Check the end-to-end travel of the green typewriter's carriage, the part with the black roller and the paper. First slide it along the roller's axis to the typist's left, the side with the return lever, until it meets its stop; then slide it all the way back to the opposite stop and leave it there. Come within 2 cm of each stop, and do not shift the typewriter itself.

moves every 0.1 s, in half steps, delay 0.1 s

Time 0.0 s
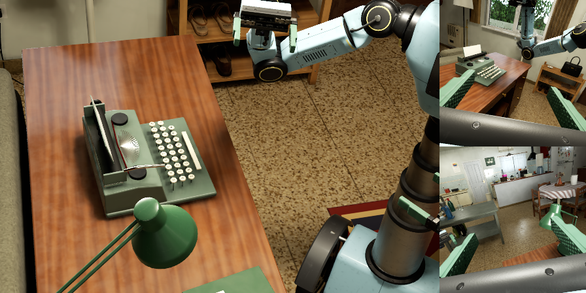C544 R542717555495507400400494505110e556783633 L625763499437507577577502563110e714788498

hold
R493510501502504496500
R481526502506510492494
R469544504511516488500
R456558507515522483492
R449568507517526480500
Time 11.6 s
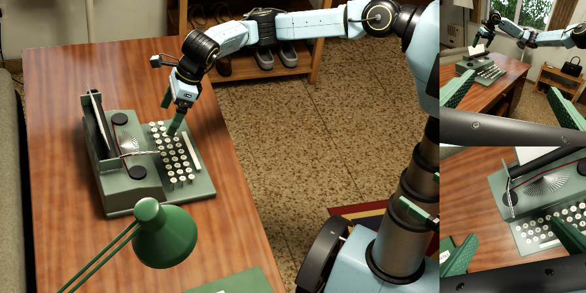C544 R488794578465592484483510598109e550765645 L625763499437507577577502564110e714788498

hold
hold
hold
hold
hold
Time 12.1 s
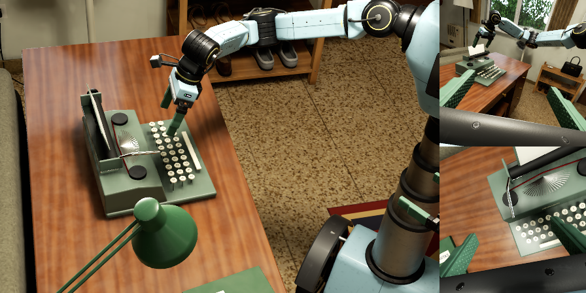C544 R488794578465592484483510598109e550765645 L625763499437507577577502564110e714788498

done
